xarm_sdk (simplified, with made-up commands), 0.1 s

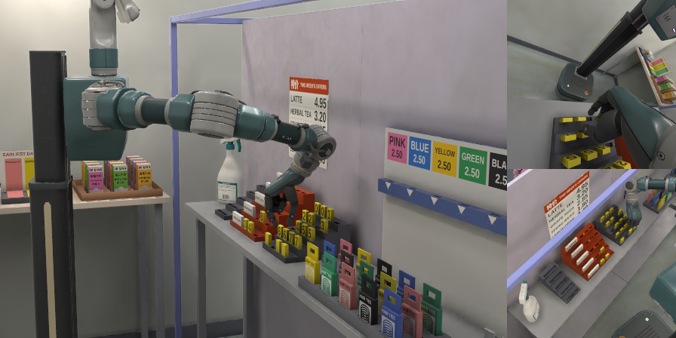R 505 -207 97, 10 4 -99, -95 31 -9, 9, tips 15 30 124, 15 64 126, 7 43 74, -10 40 66, -21 40 60. Base. Camera 218 -1996 519, 12 98 -16, 99 -12 0
arm.set_servo_cartesian([504.6, -206.5, 96.8, -175.1, 4.0, -107.9])
arm.set_gripper_position(78)
arm.move_thumb(15.4, 29.9, 124.4)
arm.move_index(15.3, 64.3, 125.9)
arm.move_middle(6.6, 43.2, 74.5)
arm.move_ring(-9.9, 39.9, 66.4)
arm.move_little(-21.2, 39.6, 59.6)
base.move(0.0, 0.0, 0.0)

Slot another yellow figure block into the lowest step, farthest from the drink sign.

arm.set_servo_cartesian([507.4, -230.1, 83.4, -174.1, 1.1, -87.6])
arm.move_thumb(15.4, 29.8, 124.4)
arm.move_index(15.2, 64.3, 125.9)
arm.move_middle(6.5, 43.3, 73.8)
arm.move_ring(-10.0, 39.8, 66.3)
arm.move_little(-21.8, 39.7, 59.2)
base.move(0.0, -0.2, 0.0)
